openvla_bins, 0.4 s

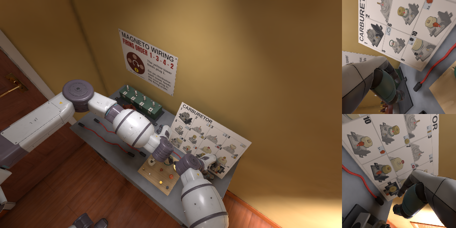R 233 319 837, 46 76 45, 63 -64 44, 14, tips 22 34 154, 23 82 155, 9 54 93. L -88 121 947, -57 9 81, -55 69 -46, 15, tips 21 -33 153, 23 -82 155, 8 -54 93. Base. Camera 953, 8 -56 -83

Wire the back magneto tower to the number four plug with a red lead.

123 152 164 128 128 128 30 128 128 128 128 128 128 128 128 128 122 153 162 127 131 133 30 128 128 128 128 128 128 128 128 128 128 128 128
